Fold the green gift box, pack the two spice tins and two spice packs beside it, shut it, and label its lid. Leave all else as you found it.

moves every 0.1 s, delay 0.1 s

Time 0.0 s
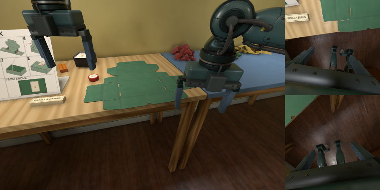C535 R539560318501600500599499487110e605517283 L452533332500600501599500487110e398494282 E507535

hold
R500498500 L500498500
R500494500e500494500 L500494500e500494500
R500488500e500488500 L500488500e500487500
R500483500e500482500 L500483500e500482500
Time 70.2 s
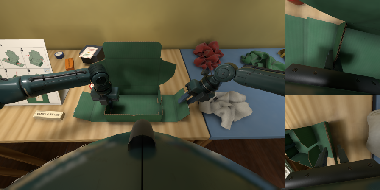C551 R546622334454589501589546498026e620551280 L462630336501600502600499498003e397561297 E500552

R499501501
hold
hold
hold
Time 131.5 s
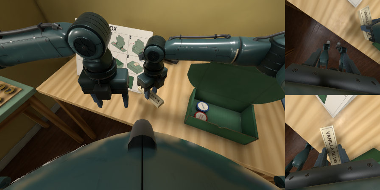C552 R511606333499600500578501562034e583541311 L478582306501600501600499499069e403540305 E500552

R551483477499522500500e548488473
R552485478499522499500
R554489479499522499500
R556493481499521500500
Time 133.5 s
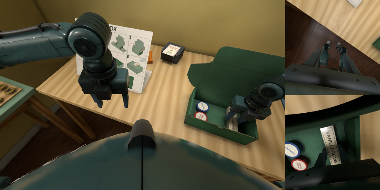C552 R599628314500600501592501461034e633541254 L478582306501600501600499499069e403540305 E500552

hold
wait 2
R500499500500500500513
R500497500
R499490500
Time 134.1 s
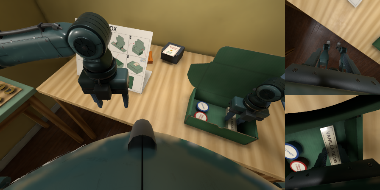C552 R599628314500600501592501461034e633541254 L478582306501600501600499499069e403540305 E500552

R499481500
R500467499
R500455499
R495451499499499500500
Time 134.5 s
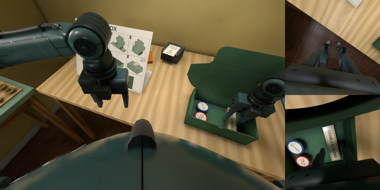C552 R598620314500600501592501461047e633539251 L478582306501600501600499499069e403540305 E500552

R486453499499497500500
R468463499500494500500
R452474499500491500500
R444480501499490500500
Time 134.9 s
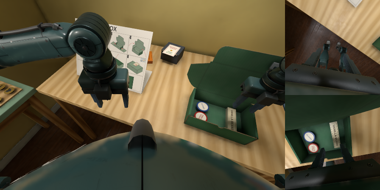C552 R591600314500600501594501465047e634537251 L478582306501600501600499499069e403540305 E500552

R443480504499490500500e486492546 Le500501500
R444480507500490501500e481490549
R445480510500489501500e476491550
R444482512500489500500e470490552
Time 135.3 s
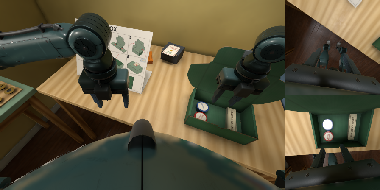C552 R567591315500600500598500480047e628535270 L478582306501600501600499499069e403541305 E500552

R446484512500489500500e465490549
R454489511500490501500e467493539
R465494508500493501500e473496528
R481497504500496501500e485496514
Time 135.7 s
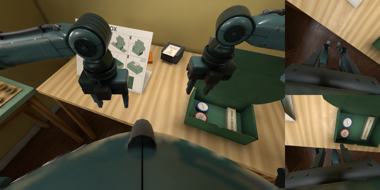C552 R544584320500600500600500496047e614531290 L478582306501600501600499499069e403541305 E500552

R494499502e495498504
hold
hold
B500500501
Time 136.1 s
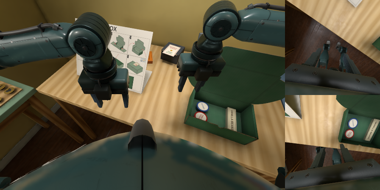C552 R539583321499600500600501500047e610529294 L478582306501600501600499499069e403541305 E500552

B501500506
B503499515
B505499525
B507499536
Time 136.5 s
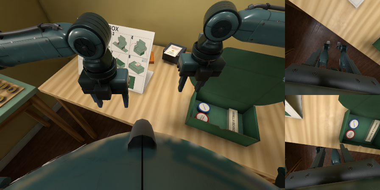C551 R539583321499600500600501500047e610530294 L478582306501600501600499499069e403541305 E500552

B509499546
B510499554
B511498561
B513498567
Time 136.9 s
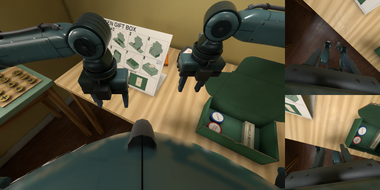C552 R539583321499600500600501500047e610530294 L478582306501600501600499499069e403541305 E500552

B514498572
B514498576
B514498578
B515499579
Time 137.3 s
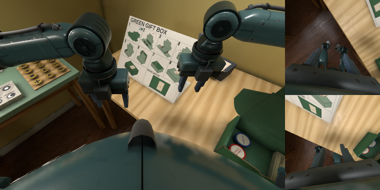C552 R539584321499600500600501500047e610530294 L478582306501600501600499499069e403541305 E500552

B515499577
B514498575
B513498571
B512498565
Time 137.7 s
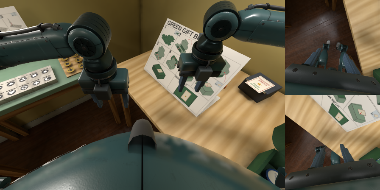C552 R539584321499600500600501500047e610529294 L478582306501600501600499499069e403541305 E500552

B511498559
B510499551
B508499542
B506499533
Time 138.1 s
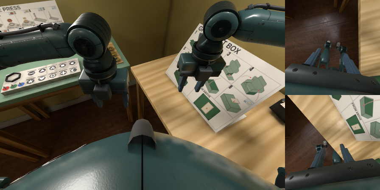C552 R539583321499600500600501500047e610530294 L478582306501600501600499499069e403541305 E500552

B504499523
B502500512
hold
hold
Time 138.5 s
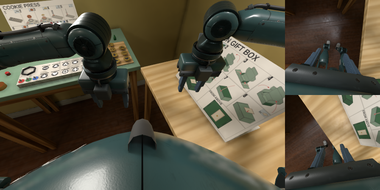C552 R539583321499600500600501500047e610530294 L478582306501600501600499499069e403541305 E500552

hold
R500500500
hold
hold
R511491508500502500526
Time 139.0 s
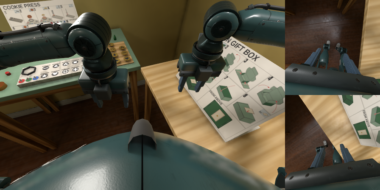C552 R539583321499600500600501500047e610530294 L478582306501600501600499499069e403541305 E500552

R523482516500504500500
R534474522500505500500
R541469526500506500500
R546467527500508500500
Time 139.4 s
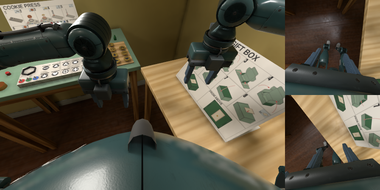C552 R548577327499600500600501495066e614528290 L478582306501600501600499499069e403541305 E500552

R547468525500508500500
R548468522500508500500e509490486
R550470520500509499500
R553473518500510499500
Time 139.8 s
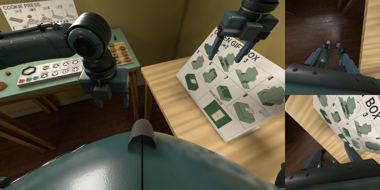C552 R569562339498600500599502483073e619524284 L478582306501600501600499499069e403541305 E500552

R555477515500511500500
R558483511500512500500
R559490507501513499500
R560501502500513499500e509502485
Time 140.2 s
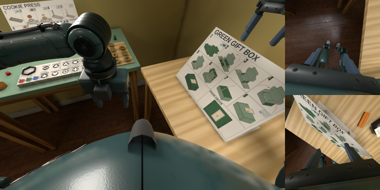C552 R593552345498600500594501467073e621522280 L478582306501600501600499499069e403541305 E500552

R559512498500513499500e510504484
R555525494500513499500e512511480
R550535491500513499500e512514480
R544542489500511500500e511515480
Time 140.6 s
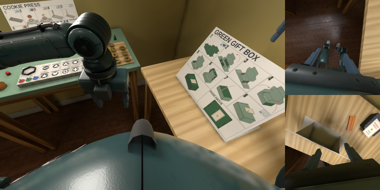C552 R618556345499600500586501449073e625525273 L478582306501600501600499499069e403541305 E500552

R538546489500510500500e510516480
R534550488500509499500e508514482
R530553489500508499500
R527554489501508500500
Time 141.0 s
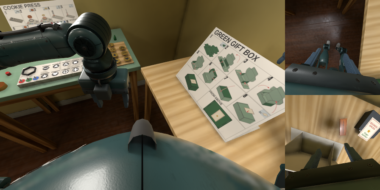C551 R636576339499600500577500436073e630531265 L478582306501600501600499499069e403540305 E500552

R525554490501507500500
R524556490500507500500
R521555491500506500500
R517547492500505499500
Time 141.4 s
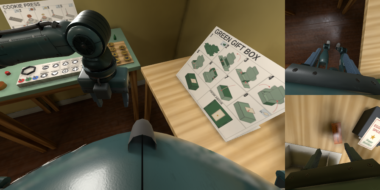C552 R648600335499600500569501428073e631537261 L478581306501600501600499499069e403540305 E500552

R513536494500504499500
R506519497
R502506499
R500500500
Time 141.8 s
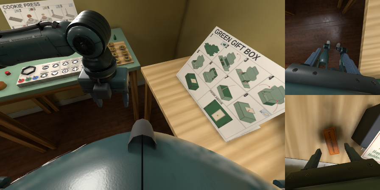C552 R653616332500600500565500424073e630541263 L478581306501600501600499499069e403540305 E500552

hold
hold
hold
R500504500
R500508500
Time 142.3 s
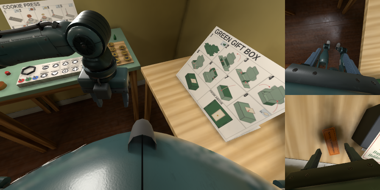C552 R653617332500600500565500424073e631541263 L478581306501600501600499499069e403540305 E500552

R499510501
R499510501
R499510501
R499511500
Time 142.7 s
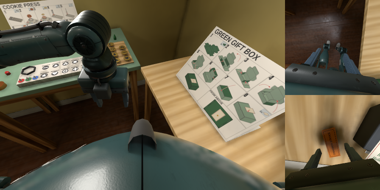C552 R653620332500600500565500424073e630542264 L478581306501600501600499499069e403540305 E500552

R500516500
R500519500
R500513500
hold
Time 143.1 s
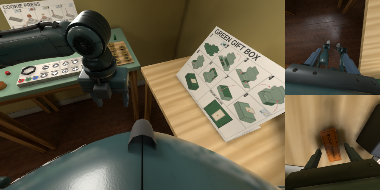C552 R653627332500600500565500424073e629544266 L478581306501600501600499499069e403540305 E500552

R500500500
hold
R500500500500500500469
hold
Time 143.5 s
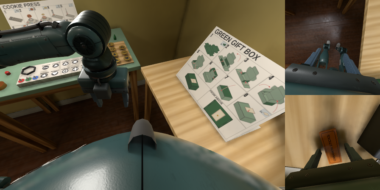C552 R653628332500600500565500424073e629545266 L478581306501600501600499499069e403540305 E500552

R500501500
hold
R500501500
R500501500500500500495
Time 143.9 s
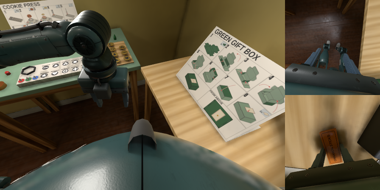C552 R653629332500600500565500424044e629545266 L478581306501600501600499499069e403540305 E500552

R500500500e499496500
R500492500
R500481501
R498468503
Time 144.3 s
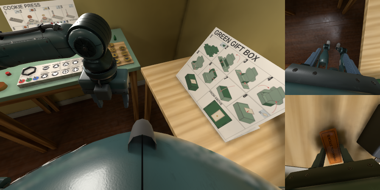C552 R653627332500600500565500424044e629544266 L478582306501600501600499499069e403541305 E500552

R495457507501499500500
R492450511501498499500
R490446514501497499500
R488445515501497499500
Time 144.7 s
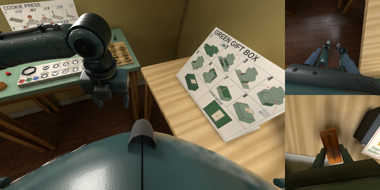C552 R650608336501600502567501425044e630540263 L478582306501600501600499499069e403541305 E500552

R486445514501497498500
R484445514502496498500e497484507
R482446514502495498500e496484508
R479447513502495498500e495485509
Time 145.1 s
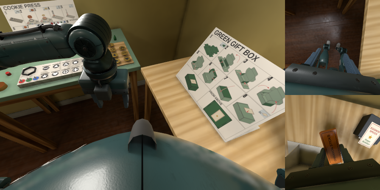C552 R644583342503600504571501429044e630534265 L478582306501600501600499499069e403541305 E500552

R476448512503495497500e495485509
R472450510503494497500
R467453509504493497500
R461458508505492496500
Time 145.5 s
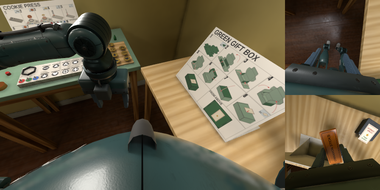C552 R633560347507599509577501436044e628527269 L478582306501600501600499499069e403541305 E500552

R456463505505490496500
R451470502506490496500
R447477499507489496500e497490502
R445484497507489496500
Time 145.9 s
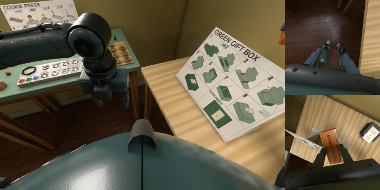C552 R612545349512597520585500447044e626523272 L478582306501600501600499499069e403541305 E500552

R443490495507489497500
R442496494507489497500
R441500493507489497500
R442502492507489498500e492493511
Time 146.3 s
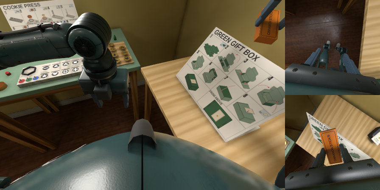C552 R587541347513594533593500463044e624520274 L478582306501600501600499499069e403541305 E500552

R442504491507490498500e490492513
R442506491507490498500e487491516
R442507491507490499500
R443507491507490499500
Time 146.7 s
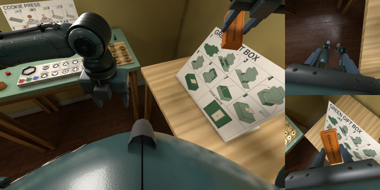C552 R561543343510589545597500478044e619516280 L478582306501600501600499499069e403541305 E500552

R443508490507490499500
R443508491507490499500
R444508491507490500500e470491525
R453507492506492500500e472491520
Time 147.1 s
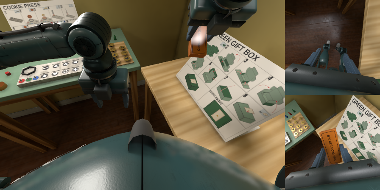C552 R536547338504583555600500493044e609513291 L478582306501600501600499499069e403541305 E500552

R465505494504494500500
R481502497
hold
hold
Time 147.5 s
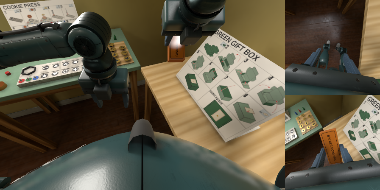C552 R523548336500580559600500500044e599510298 L478582306501600501600499499069e403540305 E500552

hold
R500500500501499500500
hold
R500500500500500500500 B499500497
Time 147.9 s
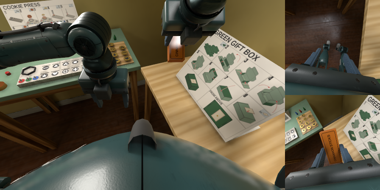C552 R523548336499580560600500501044e599511298 L478582306501600501600499499069e403540305 E500552

B496499487
B491499474
B486499461
B482499449
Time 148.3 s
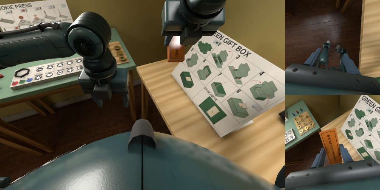C552 R523548336500580560600500500044e598510300 L478582306501600501600499499069e402540304 E500552

B479498440
B476498433
B475498428
B474498426
